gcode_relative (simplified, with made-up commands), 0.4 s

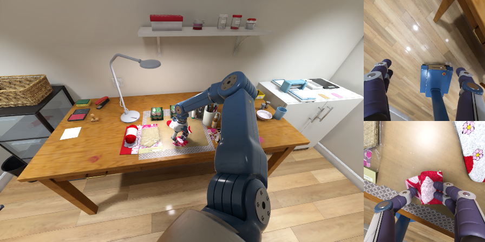R 464 -522 24, 2 12 -99, -26 -96 -12, 34, tips 0 -25 146, 12 26 146, -12 26 146. L 659 225 197, 0 0 -100, 0 -100 0, 126, tips 0 75 145, 12 -74 147, -12 -74 147. Camera 127 -68 678, 43 -61 -66, -81 -59 2

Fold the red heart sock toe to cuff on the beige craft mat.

T1 G91 G1 X1.6 Y6.5 Z0.6 A-0.4 B0.2 C0.2 S51.2
T1 M100 (thumb) 0.0 -4.9 0.0
T1 M100 (index) 0.0 5.9 -0.2
T1 M100 (middle) 0.0 6.9 -0.2
